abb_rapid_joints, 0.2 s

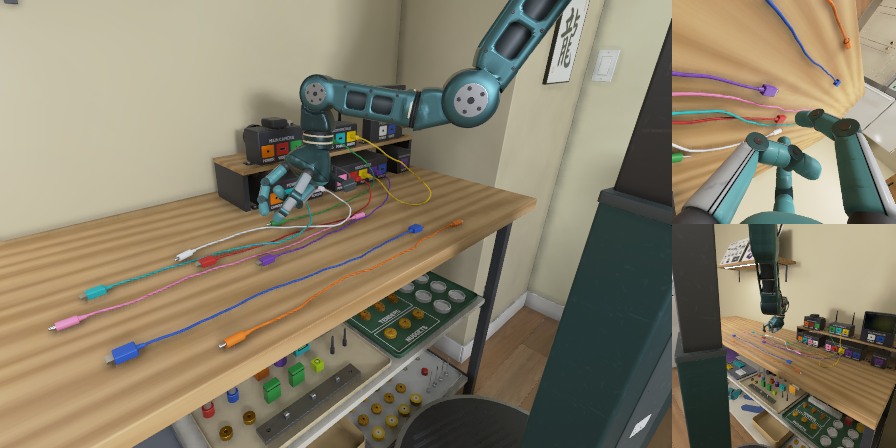R joints -50 21 77 4 -95 -56, 318 428 89, -20 68 -71, -20 68 71, 35, tips 0 30 107, 21 12 152, -21 12 153. Torso joints 816. Base. Camera -311 623 370, 81 -41 -42, -45 -89 1
MoveAbsJ [-49.7,20.8,76.6,4.3,-94.7,-56.2], vmax, fine, tool0;
g_MoveTo 35.2;
Set_thumb [0.0,29.8,106.7];
Set_index [20.8,12.0,152.3];
Set_middle [-20.6,11.9,152.7];
Set_torso [815.6];
Set_base [0.0,0.0,0.0];

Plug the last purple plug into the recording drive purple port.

MoveAbsJ [-50.7,20.8,75.7,4.3,-93.8,-57.2], vmax, fine, tool0;
g_MoveTo 34.9;
Set_thumb [0.0,29.6,106.2];
Set_index [20.7,12.1,152.3];
Set_middle [-20.5,12.0,152.8];
